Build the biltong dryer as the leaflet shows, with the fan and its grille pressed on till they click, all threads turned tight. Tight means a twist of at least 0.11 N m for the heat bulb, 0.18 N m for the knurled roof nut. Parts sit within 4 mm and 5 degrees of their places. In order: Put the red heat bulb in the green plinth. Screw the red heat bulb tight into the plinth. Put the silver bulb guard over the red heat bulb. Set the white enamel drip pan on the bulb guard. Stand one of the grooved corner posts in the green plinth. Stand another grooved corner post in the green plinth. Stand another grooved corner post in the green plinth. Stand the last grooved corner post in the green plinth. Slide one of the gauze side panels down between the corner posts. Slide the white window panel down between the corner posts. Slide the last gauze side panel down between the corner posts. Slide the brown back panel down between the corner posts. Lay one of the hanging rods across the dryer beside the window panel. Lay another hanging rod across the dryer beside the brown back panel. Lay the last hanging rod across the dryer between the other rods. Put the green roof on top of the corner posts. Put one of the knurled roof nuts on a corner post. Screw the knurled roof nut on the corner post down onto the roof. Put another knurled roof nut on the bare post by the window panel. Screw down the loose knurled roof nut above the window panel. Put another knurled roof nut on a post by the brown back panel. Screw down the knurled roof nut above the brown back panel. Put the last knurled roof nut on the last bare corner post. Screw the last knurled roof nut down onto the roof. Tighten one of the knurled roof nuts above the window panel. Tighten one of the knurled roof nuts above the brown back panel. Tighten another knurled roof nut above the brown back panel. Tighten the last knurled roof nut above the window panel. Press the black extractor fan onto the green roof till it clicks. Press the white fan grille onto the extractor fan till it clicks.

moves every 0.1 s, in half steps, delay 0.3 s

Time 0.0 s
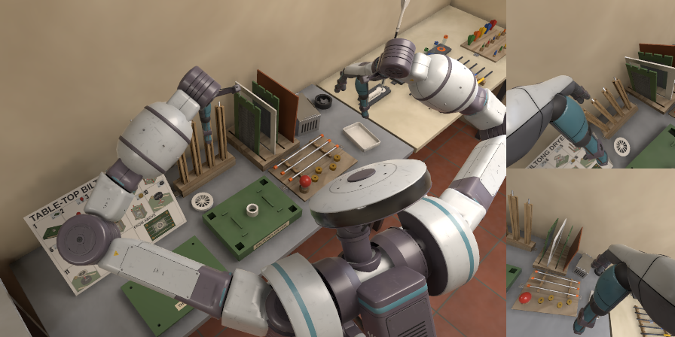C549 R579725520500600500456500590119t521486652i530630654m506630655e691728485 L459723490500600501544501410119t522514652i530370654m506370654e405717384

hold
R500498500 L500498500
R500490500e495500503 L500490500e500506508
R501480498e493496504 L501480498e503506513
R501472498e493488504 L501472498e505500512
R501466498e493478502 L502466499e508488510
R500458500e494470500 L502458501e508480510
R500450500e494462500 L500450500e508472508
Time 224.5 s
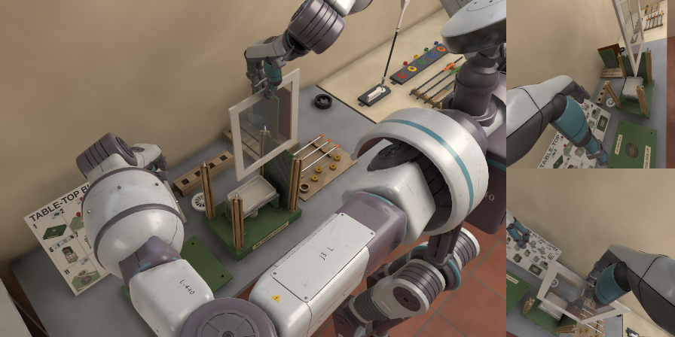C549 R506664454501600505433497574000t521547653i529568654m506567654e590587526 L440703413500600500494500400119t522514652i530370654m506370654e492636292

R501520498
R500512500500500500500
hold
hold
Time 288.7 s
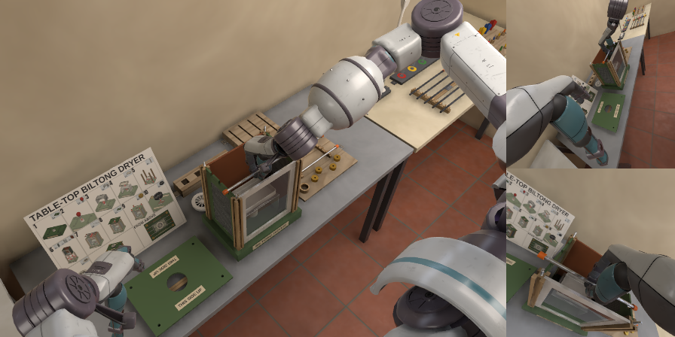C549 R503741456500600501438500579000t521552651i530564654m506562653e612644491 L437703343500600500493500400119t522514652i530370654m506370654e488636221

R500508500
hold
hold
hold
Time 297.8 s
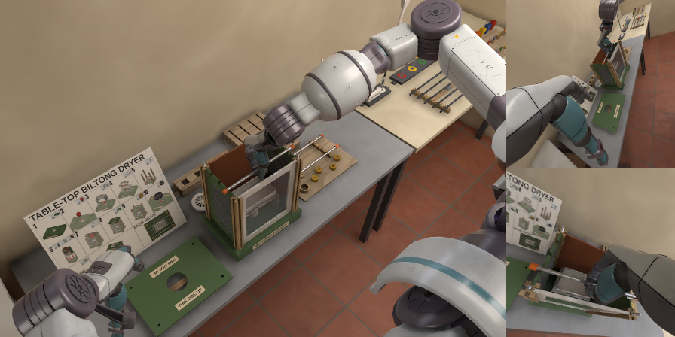C549 R504742459507599484455517587000t521552651i530564654m506563653e612646491 L437703343500600500493500400119t522514652i530370654m506370654e488636221

R502508501
R500508500
R500508500
R500508500
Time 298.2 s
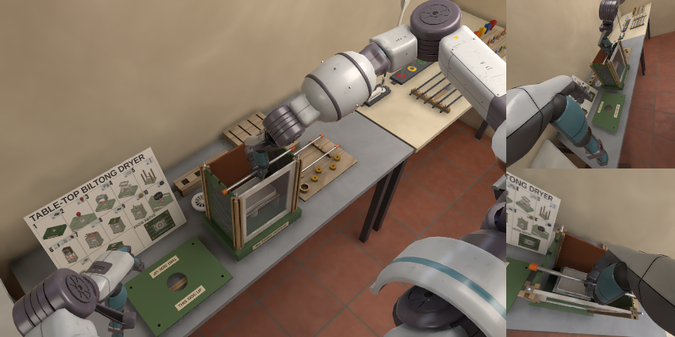C549 R504743459506598483456518588000t521552651i530564654m506563653e612647491 L437703343500600500493500400119t522514652i530370654m506370654e488636221

R500508500
R500508500
R500506500
hold
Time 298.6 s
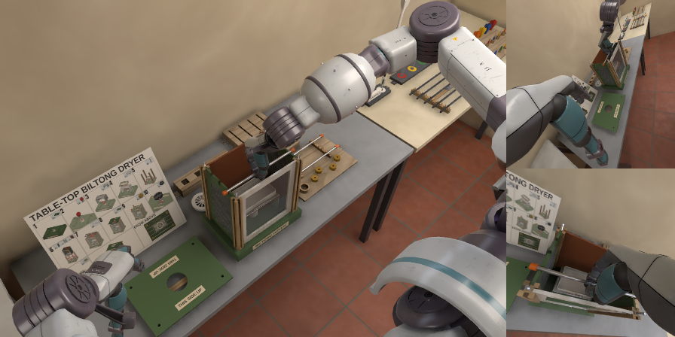C549 R504745459506598483456518588000t521552651i530564654m506563653e612648491 L437703343500600500493500400119t522514652i530370654m506370654e488636221

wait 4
Rt501502499i499498499m500503500
Rt500495502i500503501m500505502
Rt500491502i500507501m500508502
Rt500490501i500508500m500509501
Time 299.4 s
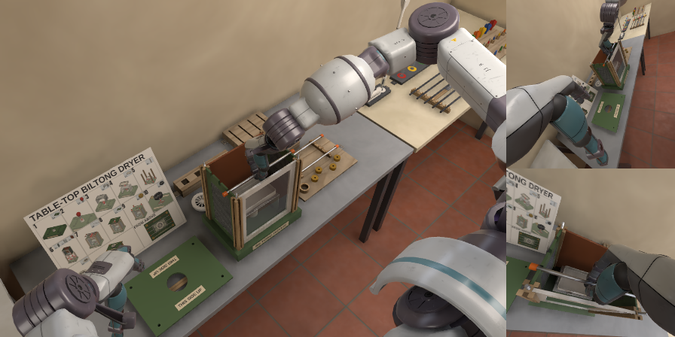C549 R504746459506598483456518588000t521552651i530564654m506563653e612649491 L437703343500600500493500400119t522514652i530370654m506370654e488636221

Rt500490500i500509500m500509500
Rt500494500
hold
Rt500498501
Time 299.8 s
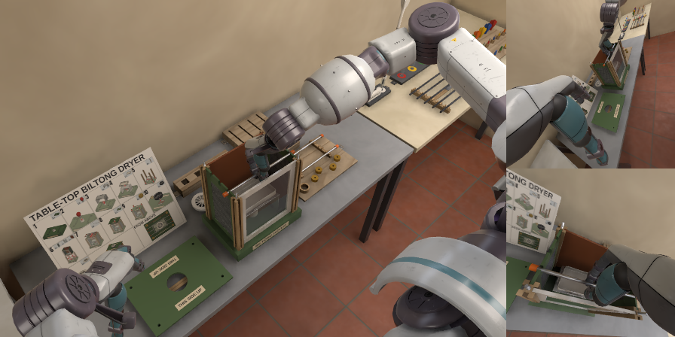C549 R504746459506598483456518588006t521544653i530570654m506571654e612649491 L437703343500600500493500400119t522514652i530370654m506370654e488636221

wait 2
R500500500500498500500
R500500500502494501500e501492498
R499500502502488501500e502490499
R497498503504480501500t500499500
